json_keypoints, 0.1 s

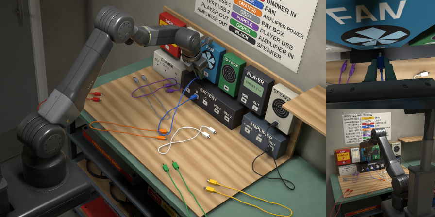R 807 40 173, 42 1 -91, 1 -100 0, 15. Base. Camera -456 -1138 1357, 53 58 -63, 77 -63 7
{"arm": {"points": [756.8, 39.0, 281.9, 807.2, 57.3, 173.2, 807.7, 22.4, 173.1]}, "base": [0.0, 0.0, 0.000]}

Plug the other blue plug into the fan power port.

{"arm": {"points": [766.2, 39.0, 282.0, 816.3, 49.9, 173.1, 816.6, 29.9, 173.1]}}
